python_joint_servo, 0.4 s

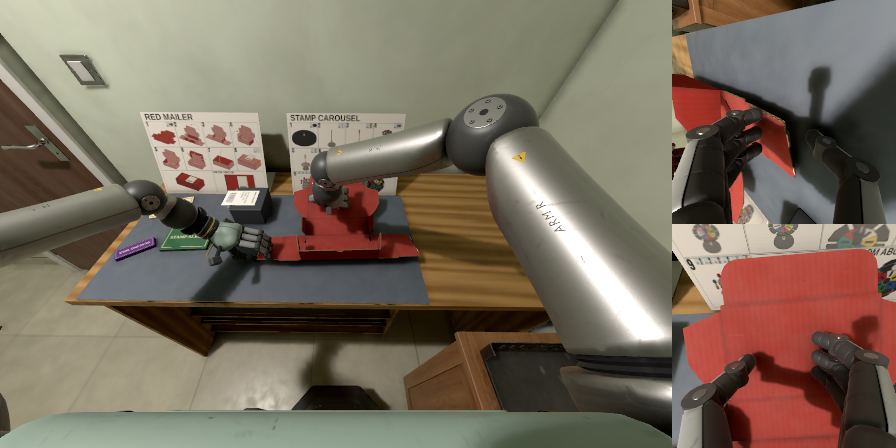R joints 104 -2 -126 77 -50 -18 -100, 717 24 83, 64 1 -77, 2 -100 1, 64, tips 0 -42 145, 23 40 147, 0 39 146, -23 40 147. L joints 85 64 -102 99 -48 27 41, 517 230 49, 2 -64 -76, -2 76 -64, 49, tips 0 34 145, 23 -33 147, 0 -33 147, -23 -33 147. Torso joints 736. Base. Head 0 48. Camera 135 2 611, 67 0 -75, 0 -100 0
right.servo_j([1.819, -0.030, -2.207, 1.350, -0.871, -0.319, -1.752])
right.gripper.move(0.064)
right.move_thumb(0.000, -0.042, 0.145)
right.move_index(0.023, 0.040, 0.147)
right.move_middle(0.000, 0.039, 0.146)
right.move_ring(-0.023, 0.040, 0.147)
left.servo_j([1.487, 1.120, -1.786, 1.731, -0.844, 0.469, 0.723])
left.gripper.move(0.049)
left.move_thumb(0.000, 0.034, 0.145)
left.move_index(0.023, -0.033, 0.147)
left.move_middle(0.000, -0.033, 0.147)
left.move_ring(-0.023, -0.033, 0.147)
torso.move(0.736)
base.move(0.000, 0.000, 0.000)
head.move(0.000, 0.838)

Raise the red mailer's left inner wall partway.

right.servo_j([1.800, -0.038, -2.219, 1.320, -0.851, -0.317, -1.769])
left.servo_j([1.471, 1.085, -1.766, 1.755, -0.828, 0.430, 0.772])
left.gripper.move(0.050)
left.move_thumb(0.000, 0.035, 0.145)
left.move_middle(0.000, -0.032, 0.147)
